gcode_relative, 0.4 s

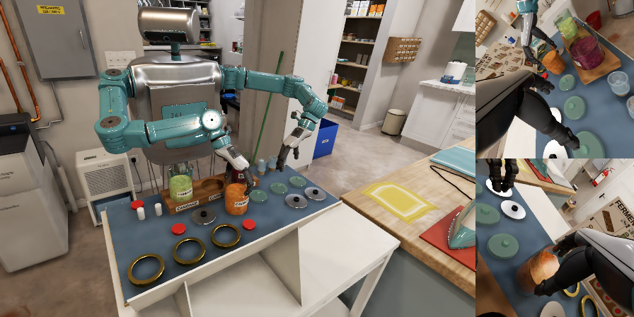R 526 22 1013, 0 0 -100, 94 34 0, 74, tips 15 4 126, 21 93 126, 4 93 125. L 502 262 1025, 0 0 -100, -27 96 0, 96, tips 16 12 123, 21 -106 124, 4 -106 125. Base. Camera 1086 -331 1480, -74 46 -49, 51 86 4

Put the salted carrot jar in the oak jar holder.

T1 G91 G1 X-35.5 Y-8.6 Z51.9 A0.0 B0.0 C0.0 S58.6
T1 M100 (thumb) -0.1 0.6 -1.8
T1 M100 (index) 0.0 -3.0 -2.1
T1 M100 (middle) 0.8 -2.1 -0.9
